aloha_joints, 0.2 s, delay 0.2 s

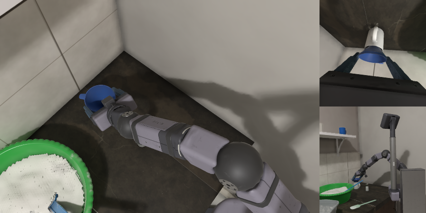R joints -61 39 86 -64 18 75, 451 555 128, 58 49 -65, -66 75 -3, 103. Torso joints 778. Camera 17 334 985, 44 2 -90, 6 -100 1
[-1.066, 0.675, 1.506, -1.125, 0.306, 1.314, 0.81, 0.778]

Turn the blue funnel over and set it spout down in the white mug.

[-1.066, 0.675, 1.506, -1.126, 0.305, 1.315, 0.95, 0.778]
